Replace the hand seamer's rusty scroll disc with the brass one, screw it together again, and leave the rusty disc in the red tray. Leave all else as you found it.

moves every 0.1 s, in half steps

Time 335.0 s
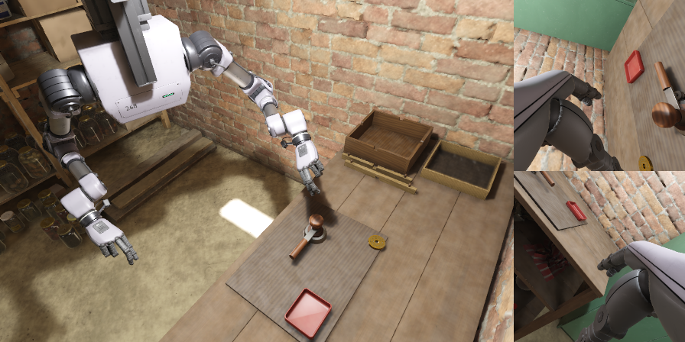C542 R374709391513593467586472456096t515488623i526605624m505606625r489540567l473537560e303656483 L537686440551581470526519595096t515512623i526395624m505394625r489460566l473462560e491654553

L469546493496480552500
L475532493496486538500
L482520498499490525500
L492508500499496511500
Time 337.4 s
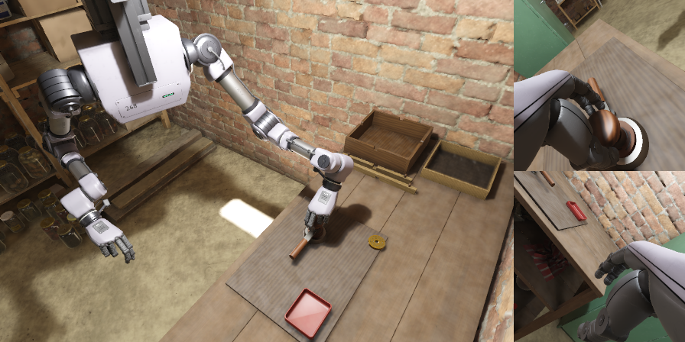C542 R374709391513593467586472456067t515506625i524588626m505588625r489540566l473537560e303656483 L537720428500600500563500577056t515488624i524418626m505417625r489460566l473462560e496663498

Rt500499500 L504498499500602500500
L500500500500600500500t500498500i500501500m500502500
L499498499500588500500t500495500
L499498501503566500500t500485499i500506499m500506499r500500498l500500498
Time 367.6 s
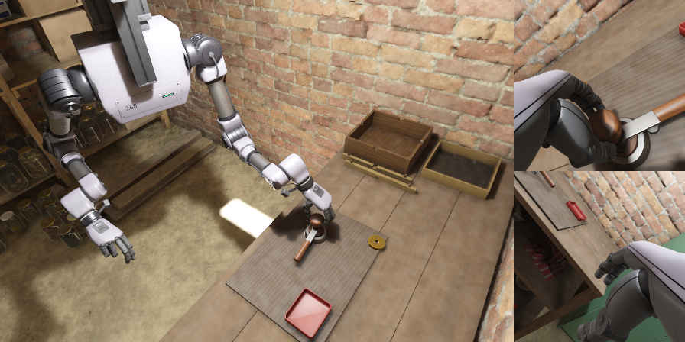C542 R374709391513593467586472456068t515505625i524589626m505588625r489540566l473537560e303656483 L538718428499600500409499542042t514482624i523424625m505424625r488459557l473462553e465677502

L500504500501394499500
L501504499501396499500
L501504499501396499500r500499499l500499499
L500504500500398500500
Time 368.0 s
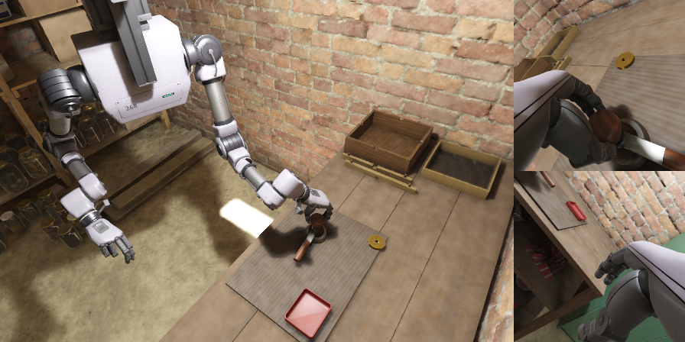C542 R374709391513593467586472456068t515505625i524589626m505588625r489540566l473537560e303656483 L538718428500600499406500466042t514482624i523425625m505425625r488458556l472460551e462674485

L500504500501398501500
L500504500503398500500
L500504500503396500500
L500504503501398501500
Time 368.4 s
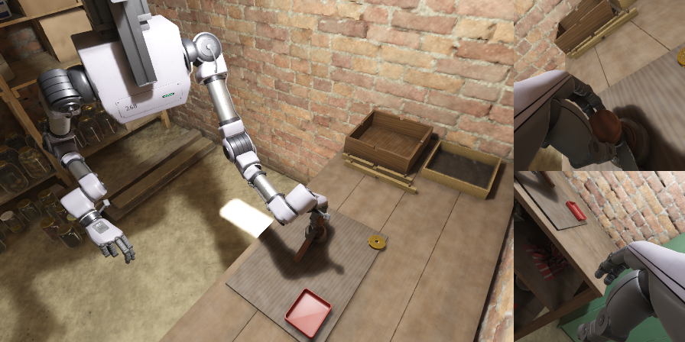C542 R374709391513593467586472456068t515505625i524589626m505588625r489540566l473537560e303656483 L538718428500600499455500411042t514482624i523425625m505425625r488457556l472460551e471664468

L500504503501412501500t506467491
L500502503501432501500
L499498501501460501500
L499494501501482501500
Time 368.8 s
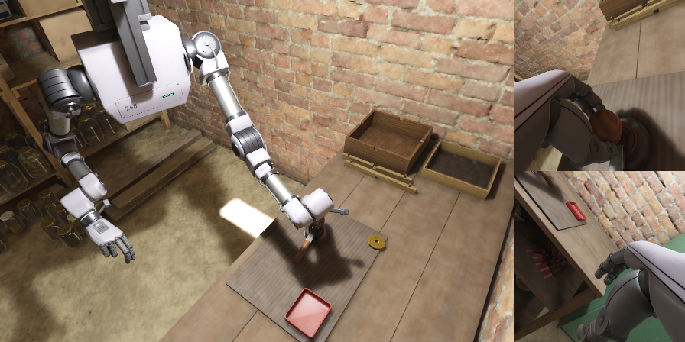C542 R374709391513593467586472456068t515505625i524589626m505588625r489540566l473537560e303656483 L538718428500600500495500400042t515482625i523424626m505425625r488457556l472460551e481654459

L500488500t504470492i499515497m500513496
L501486501t503476495i499512498m500509498
L501492501
L500498500m500510497
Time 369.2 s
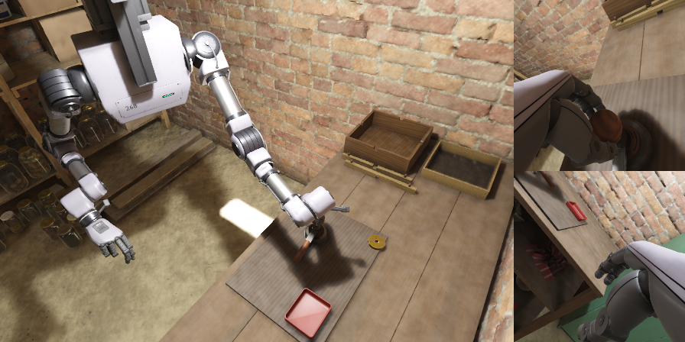C542 R374709391513593467586472456068t515505625i524589626m505588625r489540566l473537560e303656483 L538716428499600500496500400043t516482625i523424626m505425625r488457556l472460551e481654459

hold
hold
L501494501499502499500
L503486503499504499500
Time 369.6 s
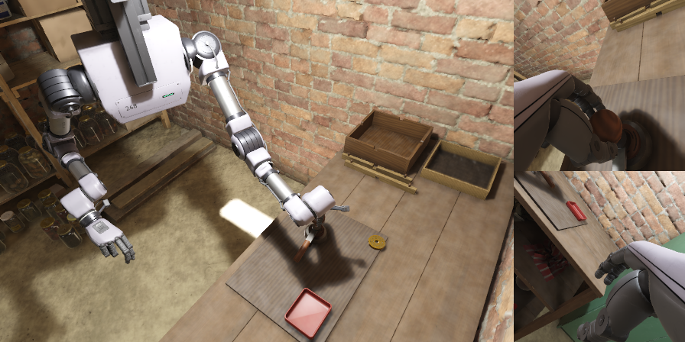C542 R374709391513593467586472456068t515505625i524589626m505588625r489540566l473537560e303656483 L538716428500600500496500400043t516482625i523424626m505425625r488457556l472460551e481654459

L508484512500510500500
L516488521500518500500t502476494
L524498532500526500500
L530504540500532500500
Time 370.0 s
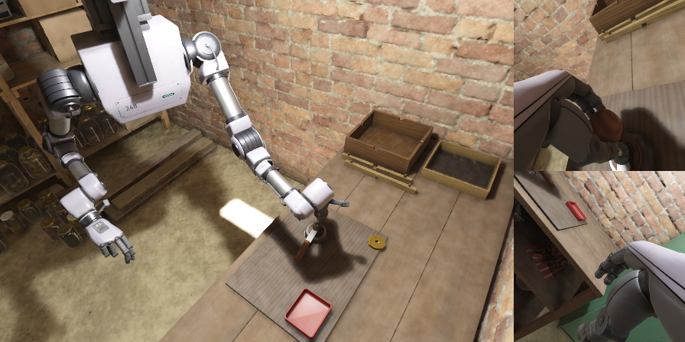C542 R374709391513593467586472456068t515505625i524589626m505588625r489540566l473537560e303656483 L542713433500600499480499402043t516482625i523424626m505425625r488457556l472460551e480659465

L535508542501534499500
L533512540501534499500t502473493i499514497m500511497
L529518536500536500500t502470492i499515497m500513496
L526526535500536500500t502472493i499514497m500512497
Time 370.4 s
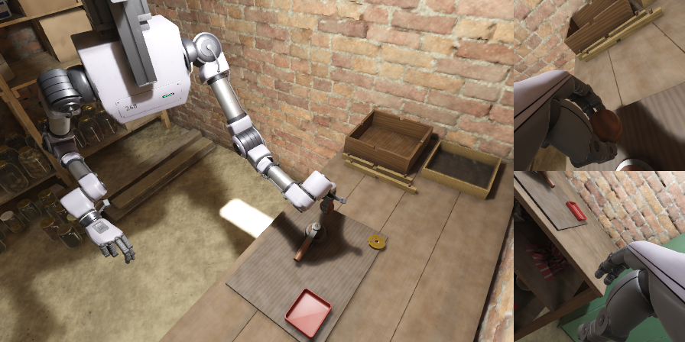C542 R374709391513593467586472456068t515505625i524589626m505588625r489540566l473537560e303656483 L549717442500600500454500411042t515482625i523424626m505425625r488457556l472460551e480665475

L523534528499536499500t502475494i499513497m500511497
L519542524499536499500t502477494i499512497m500510497
L516546521500534500500t502475494m500511497
L512544516500528500500t503472492i499514497m500512496
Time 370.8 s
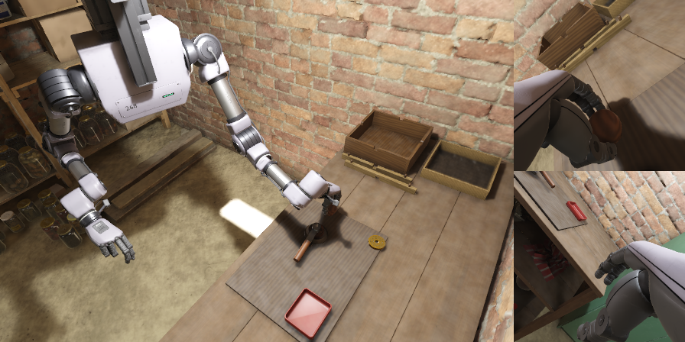C542 R374709391513593467586472456068t515505625i524589626m505588625r489540566l473537560e303656483 L553726447500600500433500426043t515482624i523424625m505424625r488457556l472460551e478669484

L509538510499518499500t503469491i499516497m500514496
L505532509499512499500t503468490m500515495
L503522503i499517497
L501512501t502476494i499513498m500511497
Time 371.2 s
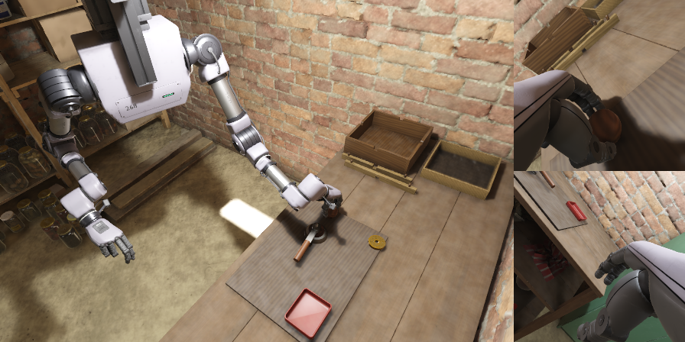C542 R374709391513593467586472456068t515505625i524589626m505588625r489540566l473537560e303656483 L554732448500600500428500431042t515481624i523424625m505424625r488457556l472460551e477670487

L500506500500500500500t501492499i500505499m500504499
Lt500501500i500499500m500500501
Lm500499500
L499500499t501500500i500499500
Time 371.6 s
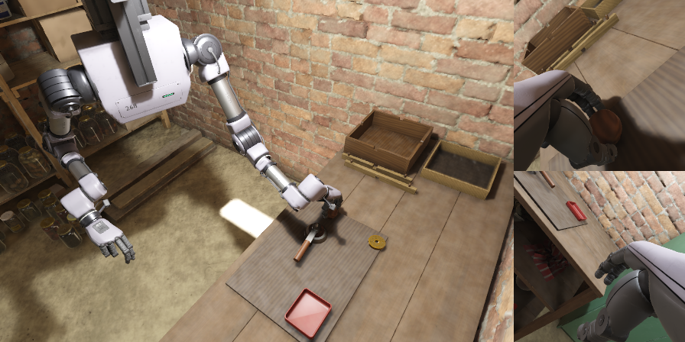C542 R374709391513593467586472456068t515505625i524589626m505588625r489540566l473537560e303656483 L554732448500600500428500431046t514484624i523422625m505423626r488457556l472460551e477670487

Lt501500500i500499500m500499500
Lt500502500i500497500m500497500
Lt500507500i501494500m500493500r500501503l500501502
Lt500506500m500495500r500501505l501502505
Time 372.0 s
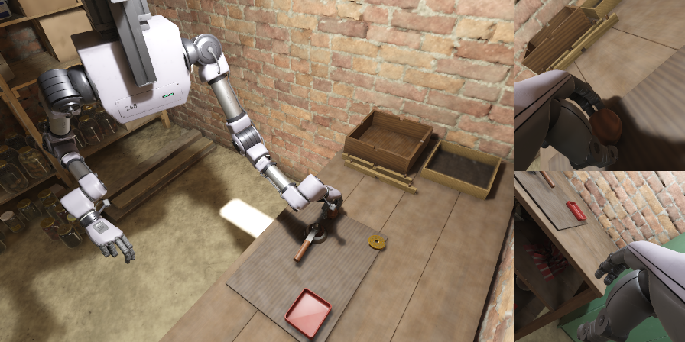C542 R374709391513593467586472456068t515505625i524589626m505588625r489540566l473537560e303656483 L554732448500600500428500431055t515488624i524418625m505418626r488458557l472461552e477670487

Lt500503500i500498500m500498500r500501506l501502507
Li500501500r500501506
Lt500499500r500501505l500500504
Lr500501504
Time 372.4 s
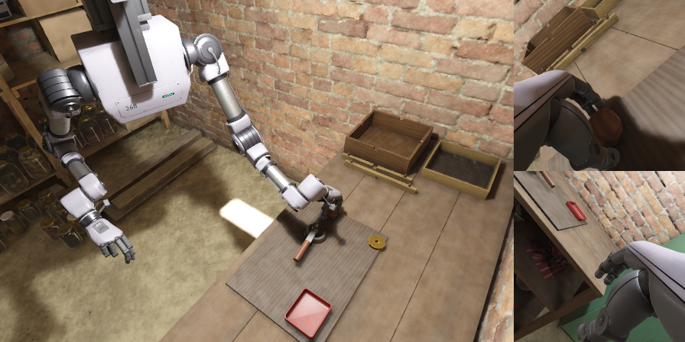C542 R374709391513593467586472456068t515505625i524589626m505588625r489540566l473537560e303656483 L554732448500600500428500431057t515489624i524418625m505417626r489459564l473462559e477670487

hold
hold
L500486500
L500470500
L495458494500506500500
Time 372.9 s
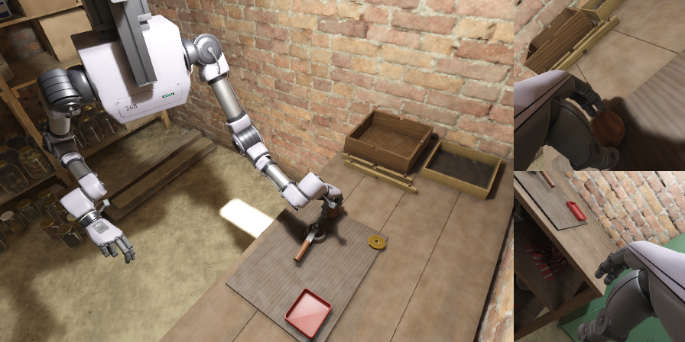C542 R374709391513593467586472456068t515505625i524589626m505588625r489540566l473537560e303656483 L554729448500600499428500431056t515489624i524418625m505417626r489460566l473462559e477671488

L488454487500512500500t500498500i500502500m500502500
L480464475500522500500t500495500i500505500m500505500
L474476465500530500500
L468488461500534500500t500493500m500504499
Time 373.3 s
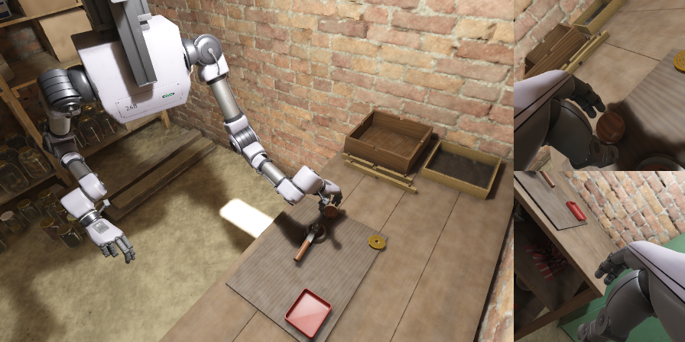C542 R374709391513593467586472456068t515505625i524589626m505588625r489540566l473537560e303656483 L551722444500600499420500440051t515486624i523421625m505420626r489460566l473462559e473672489

L465494458500534500500t500499500m500501500
L467496457500536500500t500496499i500503499m500503499
L468496459500536500500t500501500i500501500m500500501
L468496461500534500500m500499500
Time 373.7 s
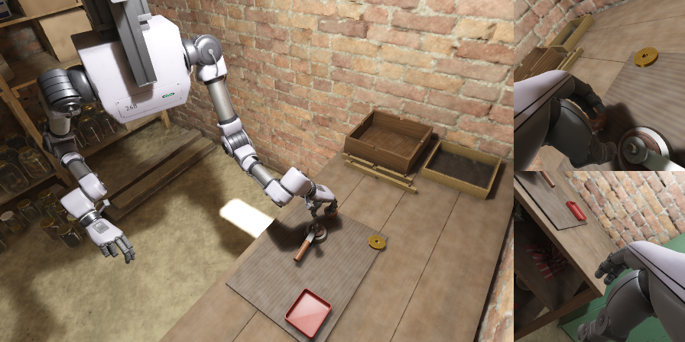C542 R374709391513593467586472456068t515505625i524589626m505588625r489540566l473537560e303656483 L543720434500600500406500467042t515481624i523424625m505424625r489460566l473462559e466674488

L471496464500530500500i500499500m500499500
L479496473500522500500i500499500
L485498484500518500500
L493500493500530500500
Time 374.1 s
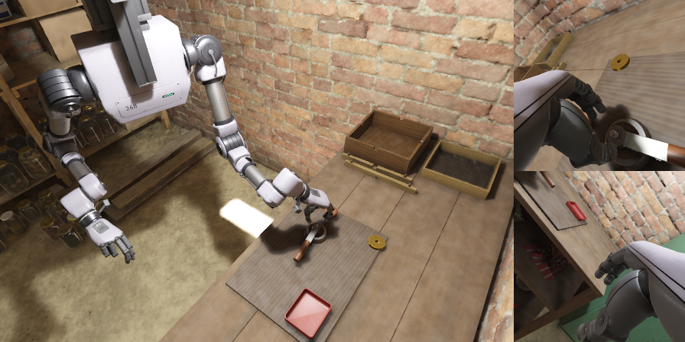C542 R374709391513593467586472456068t515505625i524589626m505588625r489540566l473537560e303656483 L538719428500600500401500485045t515483624i523423625m505423625r489460566l473462559e461675487

L499500499500548500500
L501500501500566500500
L500500500499578501500
L500500500499574501500
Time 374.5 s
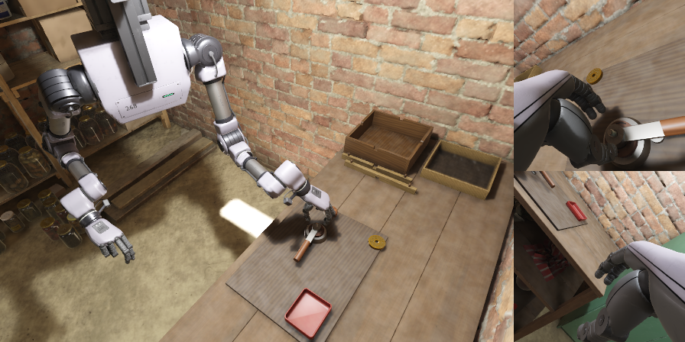C542 R374709391513593467586472456068t515505625i524589626m505588625r489540566l473537560e303656483 L538719428500600500405500531045t515483624i523423625m505423625r489460566l473462559e462677498

L501500501500556500500
L500500500500532500500
hold
L500500500499502501500
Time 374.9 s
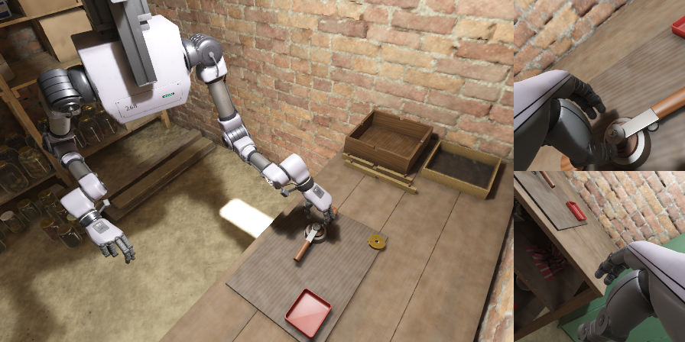C542 R374709391513593467586472456068t515505625i524589626m505588625r489540566l473537560e303656483 L538719428500600500417500555045t515483624i523423625m505423625r489460566l473462559e465677503

hold
hold
L499510499503500497500t500498500i500502500m500502500
L500524497506500495500t500496500i500501500m500501500
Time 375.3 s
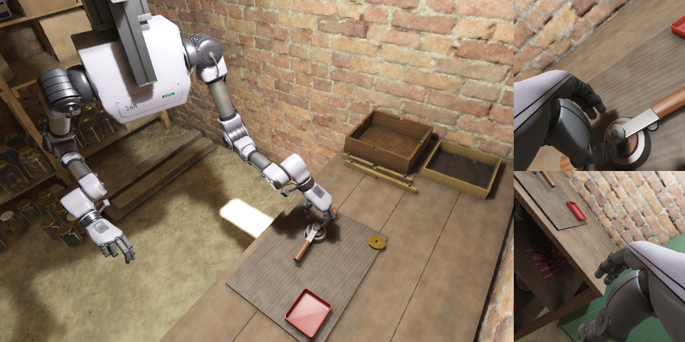C542 R374709391513593467586472456068t515505625i524589626m505588625r489540566l473537560e303656483 L538720428501600501417500556045t515483624i523423625m505423625r489460566l473462559e465677503

L499538496506502495500t501487498i500506499m500506499r500500498l500500499
L500544497504502496500t500499500i500501500m500501500r500501500l500500501
L499538499503500497500i500501500m500501500r500500501
L500526500r500500501l500500501
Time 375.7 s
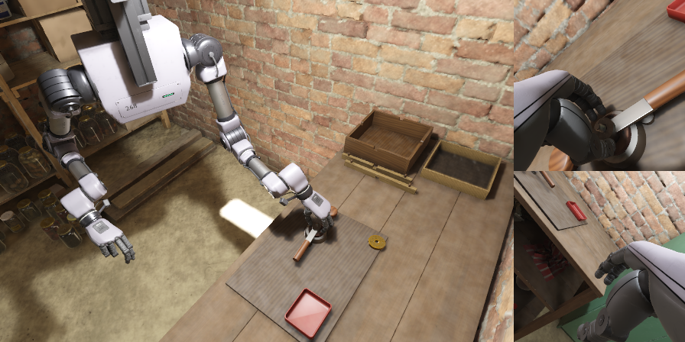C542 R374709391513593467586472456068t515505625i524589626m505588625r489540566l473537560e303656483 L538728427504600505417500556038t515479624i523426625m505426625r489460566l473462560e463677501

L500512500
hold
L500500500
Lt500497500i500501500m500501500
Lt500494500i500504500m500505500
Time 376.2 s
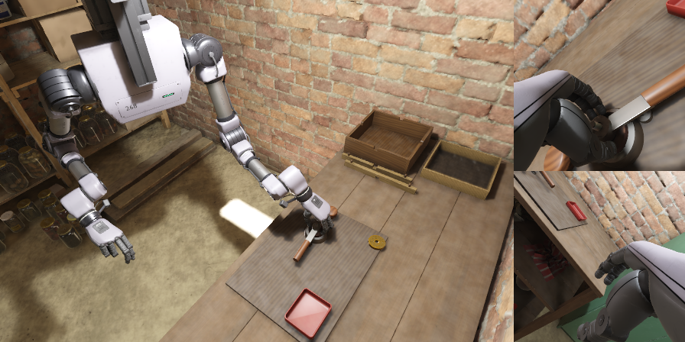C542 R374709391513593467586472456068t515505625i524589626m505588625r489540566l473537560e303656483 L538730427504600505417501556039t515480625i523426625m505426625r489460566l473462560e463677500

Lt500491500i499508500m500508500
Lt500489500i499510500m500510500
Lt500501500i499511500m500511500
Lt500496499i500501500m500500499
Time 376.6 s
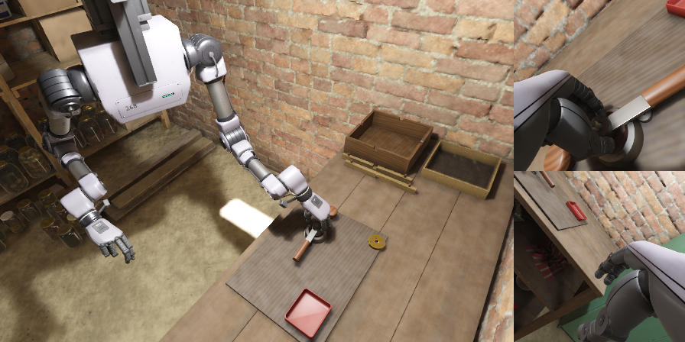C542 R374709391513593467586472456068t515505625i524589626m505588625r489540566l473537560e303656483 L538730428504600505417500556026t515475625i522434625m505434625r489460566l473462560e463677500

Lt501484495i500503498m500503497r500500498l500500498
Lt503470490i500507496m500507495r500500497
Lt503467488i499512496m500512495r500500497l500500497
Lt503470489i499513496r500500497
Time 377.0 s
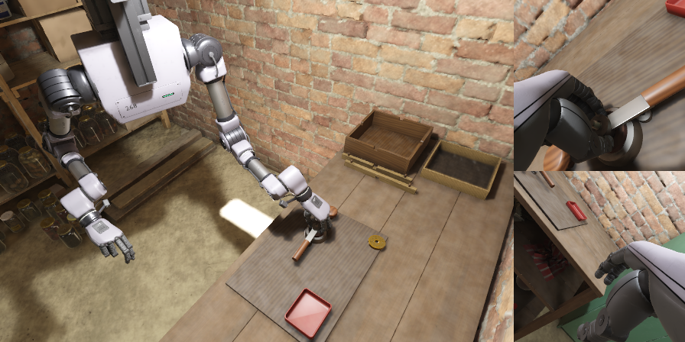C542 R374709391513593467586472456068t515505625i524589626m505588625r489540566l473537560e303656483 L538730428504600505417500556023t515472624i522434625m505434624r489460563l473462558e463677501

Li499514496m500514495r500500497l500500498
Lr500500497l500500498
Lt503470489r500500497l500500498
Lm500513495r500499497l500500498
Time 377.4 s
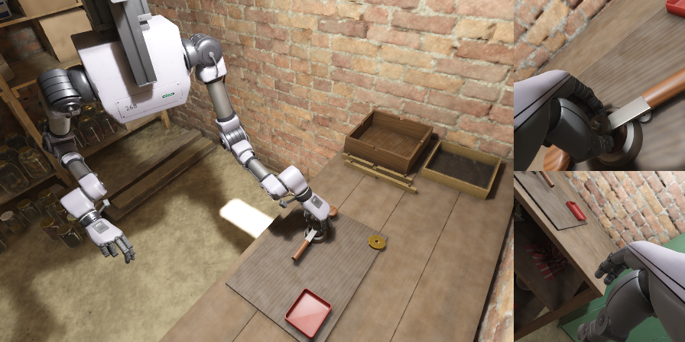C542 R374709391513593467586472456068t515505625i524589626m505588625r489540566l473537560e303656483 L538730428504600505417500556023t515472624i522435625m505435624r489460560l473462555e463677500

L503496500497500503500
L504494502491500505500r500499498l500499498
L505488503487500509500
L505480503485500511500
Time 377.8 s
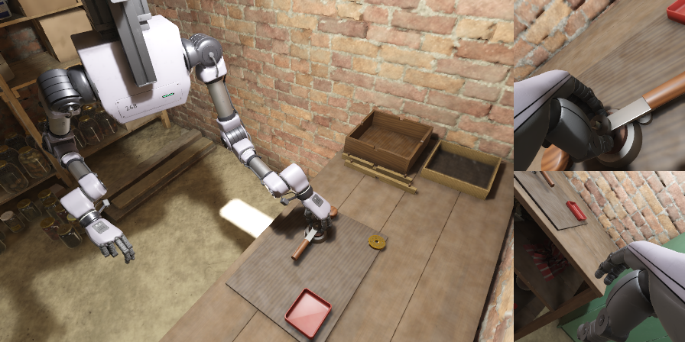C542 R374709391513593467586472456068t515505625i524589626m505588625r489540566l473537560e303656483 L538729428500600499417500556023t515472624i522435625m505435625r488459557l473461553e464677503

L505468503490500507500r500499499l500499498
L503456503494500503500
L503438500
L500424500
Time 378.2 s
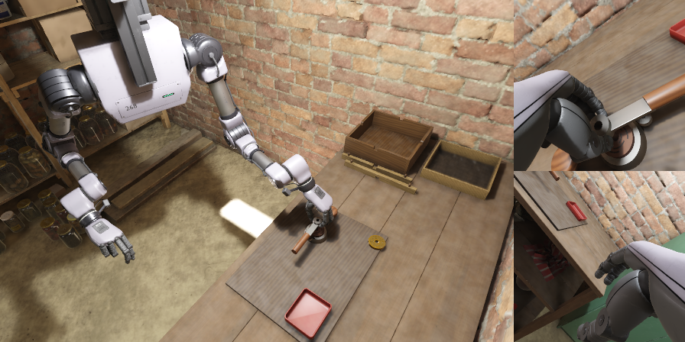C542 R374709391513593467586472456068t515505625i524589626m505588625r489540566l473537560e303656483 L538722428497600494417501556023t514472624i522435625m505435625r488458556l472461551e467677507

L500408500
L500402500
L500416500
L500442500
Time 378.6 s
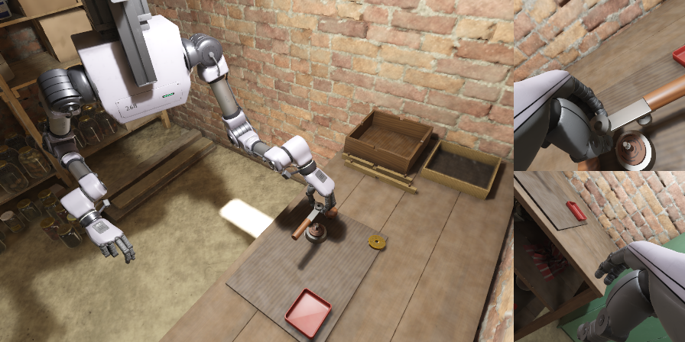C542 R374709391513593467586472456068t515505625i524589626m505588625r489540566l473537560e303656483 L538701428497600494417501556022t514472624i522435625m505434625r488458556l472460551e471676506

L500470500
hold
hold
hold
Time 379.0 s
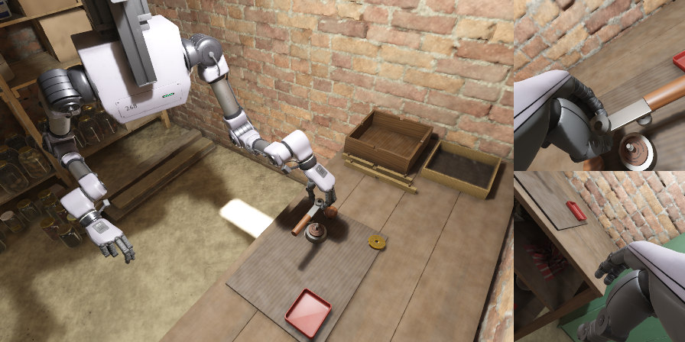C542 R374709391513593467586472456068t515505625i524589626m505588625r489540566l473537560e303656483 L538697428497600494417501556022t514472624i522435625m505434625r488458556l472460551e472675505

Lt505471488m500514494r500499500l500499500 B501500501
B503504506
B507511516
L503498500 B512520529
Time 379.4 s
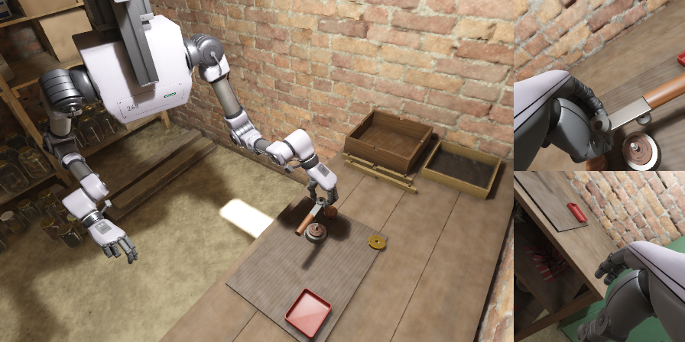C542 R376709390514593467586473458068t515505625i524589626m505588625r489540566l473537560e306656480 L540697430497600494416500555022t515472624i522434625m505434625r488457556l472460551e474675507

B517529540
B522536550
B525542558
B527547565
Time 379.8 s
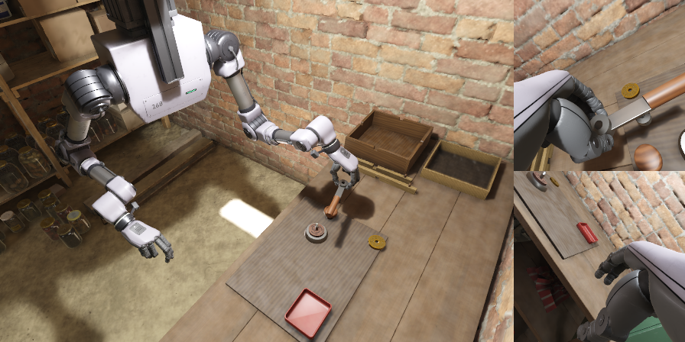C542 R411709389519593469592472471068t515505625i524589626m505588625r489540566l473537560e325656468 L566697453498600494409501541022t516472624i522434625m505434624r488457556l472460551e488675519

B529552571
B531554574
Lt503472489 B532557577
B532557578
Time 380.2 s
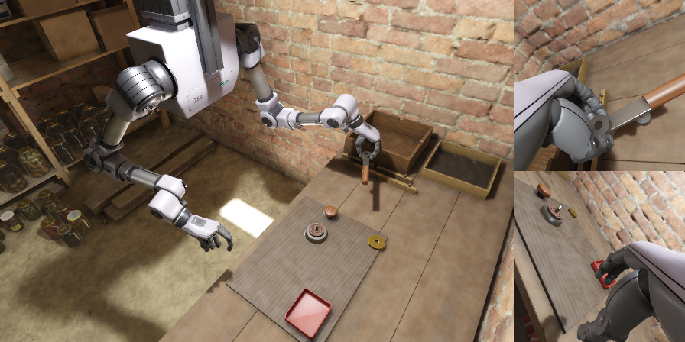C542 R459709397525593474596473492068t515505625i524589626m505588625r489540566l473537560e359656455 L597697494499600493402501520022t516472624i522434625m505434624r488457556l472460551e506675540

B531556576
B529553572
B527548566
B524542559
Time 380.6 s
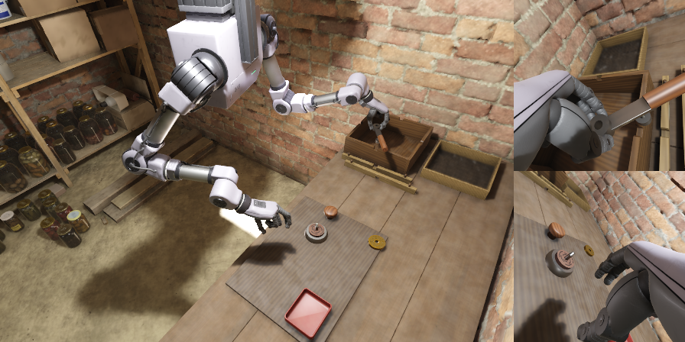C542 R500709414529593480595473511068t515505625i524589626m505588625r489540566l473537560e394656450 L616697535500600493400501501022t516472624i522434625m505434624r488457556l472460551e519675566

B521535550
B518529541
B513522530
B508513518
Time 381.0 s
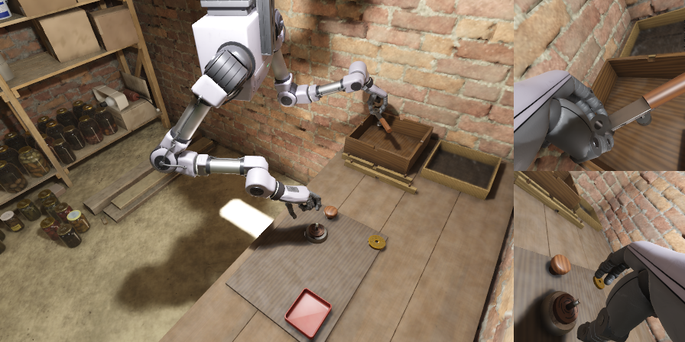C542 R527709430532593484593472525068t515505625i524589626m505588625r489540566l473537560e414656451 L624697567502600493401501486022t516472624i522434625m505434624r488457556l472460551e523675581

hold
hold
hold
hold
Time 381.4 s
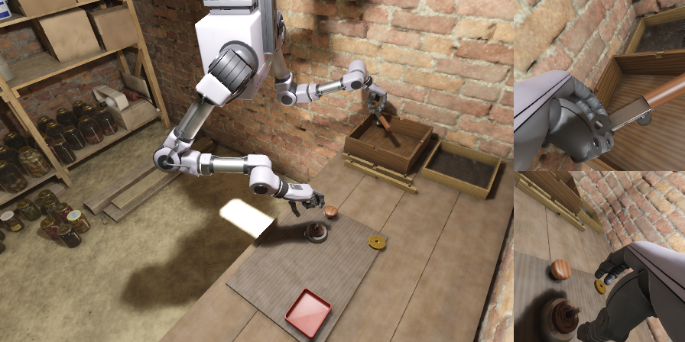C542 R530709432532593485592473527068t515505625i524589626m505588625r489540566l473537560e416656451 L625697571501600493401500484022t516472624i522434625m505434624r488457556l472460551e524675582

hold
hold
R504504499501500504500t500501500i500499500m500498500 Lt502472490i499515495
R510512496504500510500t500504500i500496500m500495500
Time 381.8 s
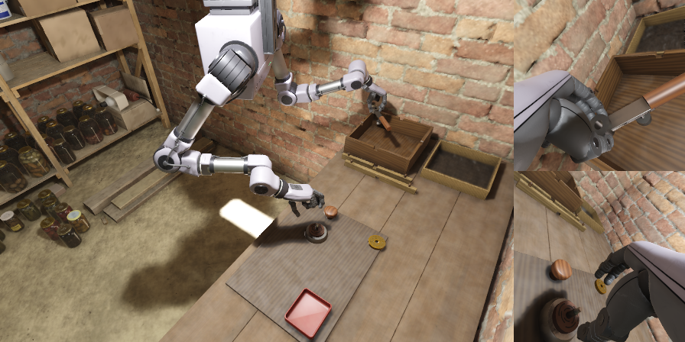C542 R530709432531594485593473527068t515505625i524588626m505588625r489540566l473537560e416656450 L625697571501600493401500484022t515472624i522434625m505434624r488457556l472460551e524675582

R519522491508500517500
R523530487511500525500t500504500i500496500m500495500
R529534487514500528500t500504500i500496500
R529540487514500531500t500504500i500498500
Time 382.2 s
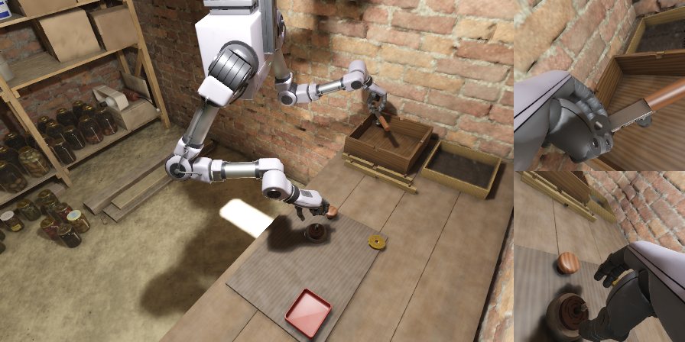C542 R534715431518598491596485525059t515509625i524584626m505583625r489540566l473537560e427663446 L625697571502600494401501484022t514472624i522435625m505435624r488457556l472460551e524675582

R525550489513500526500t500514499i500493500m500493499r500500498l500500498
R519556491509500519500t500501500i500499500m500500499r500499500l500501500
R510562496505500512500m500501500r500500501l500500501
R504556499r500500501l500500501
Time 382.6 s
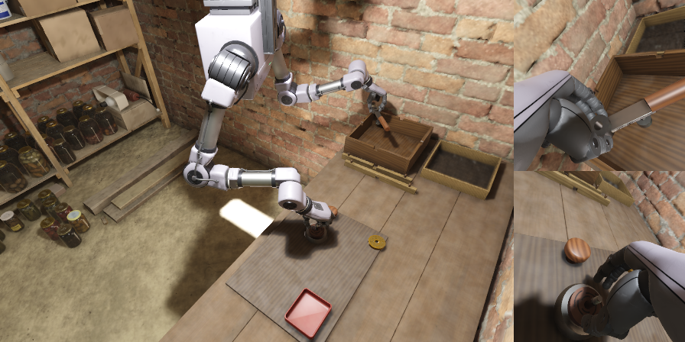C542 R538728429500600500597500525051t515515624i524581626m505580625r489540566l473538559e439670446 L625697571502600494401501484022t514472624i522435625m505435624r488457556l472460551e524675582

R500536500
R500518500
R500508500
hold
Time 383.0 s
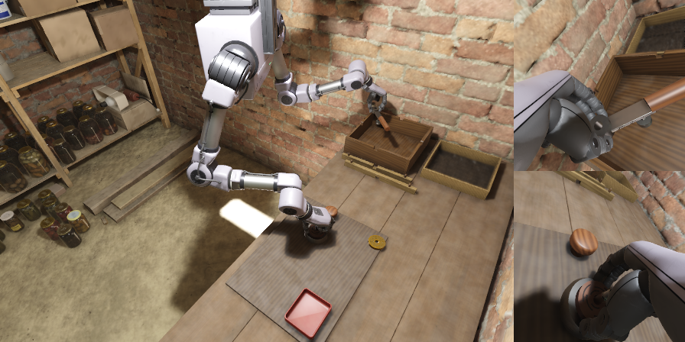C542 R538733429500600500597500525055t515511625i524581626m505581625r489540566l473538560e441671448 L625697571502600494401501484022t514472624i522435625m505435624r488457556l472460551e524675582

hold
R500502500i500498500m500499501 Lt505471489i499514495
Ri500495500m500495501
hold
